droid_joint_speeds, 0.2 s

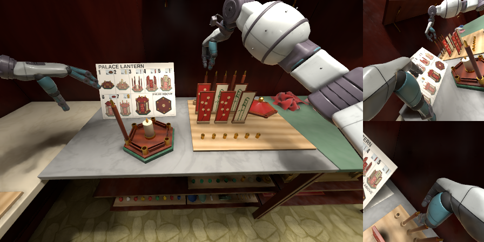R joints 125 31 -60 70 69 -81 14, 968 -163 258, 0 0 -100, 94 35 0, 12, tips 21 35 153, 23 81 155, 8 54 92. L joints 111 82 -61 106 115 -50 -28, 725 395 206, 25 -24 -94, -66 66 -35, 119, tips 22 14 152, 30 -130 154, 6 -130 154. Torso joints 274. Base. Head -1 39. Camera 265 -2 434, 78 -2 -63, -2 -100 0

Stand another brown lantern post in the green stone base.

[-0.05, 0.01, 0.00, 0.03, -0.02, 0.03, 0.01, 0.90, 0.000, 0.000, 0.000, 0.000, 0.000, 0.000, 0.000, 0.000, 0.000, 0.00, 0.00, 0.00, 0.00, 0.00, 0.00, 0.00, 0.00, 0.000, 0.000, 0.000, 0.000, 0.000, 0.000, 0.000, 0.000, 0.000, 0.000, 0.000, 0.000, 0.00, 0.00, 0.00]
